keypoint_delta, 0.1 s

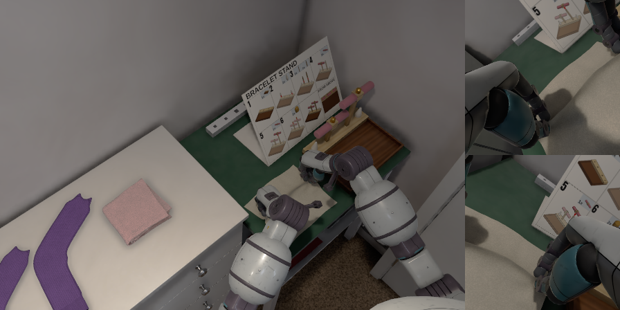R 266 1319 775, 0 100 1, -64 -1 77, 0, tips 22 52 151, 30 68 154, 6 66 152. L 123 1320 644, 1 100 -1, 46 -1 -89, 0, tips 22 -53 151, 29 -70 154, 6 -66 153. Base. Camera 1364, 0 83 55, 100 0 0

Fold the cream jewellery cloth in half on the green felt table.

R500496500500500500500501500t501511496i499492497m500498499 L500495501500500499500500499t501491497i500509497m500502499 B500500500
